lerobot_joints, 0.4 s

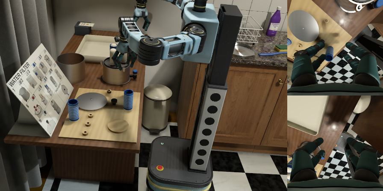R joints 88 78 -76 126 -83 99 19, 379 -296 1041, 1 0 -100, -87 -49 -1, 55, tips 18 -36 131, 19 36 131, -19 36 131, -19 -36 131. L joints 95 54 -91 122 -86 90 -69, 398 167 1003, 1 -1 -100, -74 -68 0, 50, tips 19 33 130, 19 -33 131, -19 -33 131, -19 33 131. Torso joints 714. Base. Camera 193 1479 1681, 6 -84 -54, -99 -12 7
{"right_j1.pos": 88.5, "right_j2.pos": 78.4, "right_j3.pos": -76.4, "right_j4.pos": 125.5, "right_j5.pos": -83.4, "right_j6.pos": 99.5, "right_j7.pos": 18.6, "right_grip.pos": 50, "right_thumb_x.pos": 18.2, "right_thumb_y.pos": -36.0, "right_thumb_z.pos": 131.0, "right_index_x.pos": 18.6, "right_index_y.pos": 35.6, "right_index_z.pos": 130.9, "right_middle_x.pos": -18.6, "right_middle_y.pos": 35.9, "right_middle_z.pos": 130.8, "right_ring_x.pos": -18.6, "right_ring_y.pos": -36.1, "right_ring_z.pos": 130.6, "left_j1.pos": 95.1, "left_j2.pos": 54.2, "left_j3.pos": -91.2, "left_j4.pos": 122.4, "left_j5.pos": -86.4, "left_j6.pos": 89.8, "left_j7.pos": -69.2, "left_grip.pos": 44, "left_thumb_x.pos": 18.6, "left_thumb_y.pos": 32.8, "left_thumb_z.pos": 130.5, "left_index_x.pos": 18.6, "left_index_y.pos": -32.9, "left_index_z.pos": 131.0, "left_middle_x.pos": -18.6, "left_middle_y.pos": -32.5, "left_middle_z.pos": 130.8, "left_ring_x.pos": -18.6, "left_ring_y.pos": 32.7, "left_ring_z.pos": 131.0, "t1.pos": 714.0, "forward.pos": 0.0, "left.pos": 0.0, "turn_left.pos": 0.0}

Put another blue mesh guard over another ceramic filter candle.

{"right_j1.pos": 88.4, "right_j2.pos": 78.3, "right_j3.pos": -76.5, "right_j4.pos": 125.4, "right_j5.pos": -83.5, "right_j6.pos": 99.5, "right_j7.pos": 18.6, "right_grip.pos": 50, "right_thumb_x.pos": 18.5, "right_thumb_y.pos": -35.3, "right_thumb_z.pos": 130.8, "right_index_x.pos": 18.6, "right_index_y.pos": 35.6, "right_index_z.pos": 130.9, "right_middle_x.pos": -18.6, "right_middle_y.pos": 35.5, "right_middle_z.pos": 130.9, "right_ring_x.pos": -18.6, "right_ring_y.pos": -36.4, "right_ring_z.pos": 130.6, "left_j1.pos": 89.8, "left_j2.pos": 75.8, "left_j3.pos": -94.4, "left_j4.pos": 132.6, "left_j5.pos": -93.2, "left_j6.pos": 86.5, "left_j7.pos": -79.9, "left_grip.pos": 45, "left_thumb_x.pos": 18.6, "left_thumb_y.pos": 33.1, "left_thumb_z.pos": 130.5, "left_index_x.pos": 18.6, "left_index_y.pos": -33.5, "left_index_z.pos": 131.0, "left_middle_x.pos": -18.6, "left_middle_y.pos": -32.6, "left_middle_z.pos": 130.9, "left_ring_x.pos": -18.6, "left_ring_y.pos": 33.0, "left_ring_z.pos": 131.1, "t1.pos": 714.0, "forward.pos": -0.1, "left.pos": 0.1, "turn_left.pos": 0.0}
